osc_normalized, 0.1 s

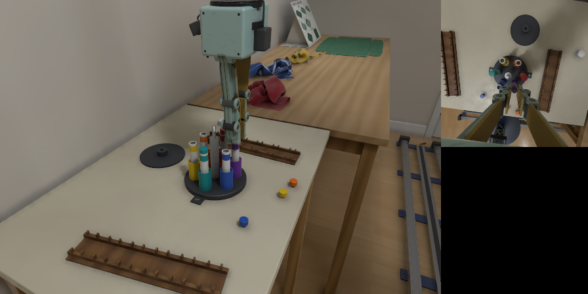R 721 -69 128, 0 0 -100, 0 -100 0, 16. Camera 497 432 407, 40 -77 -50, -89 -45 -2

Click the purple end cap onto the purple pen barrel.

[0.000, 0.000, -0.003, 0.000, 0.000, 0.000, 0.69]
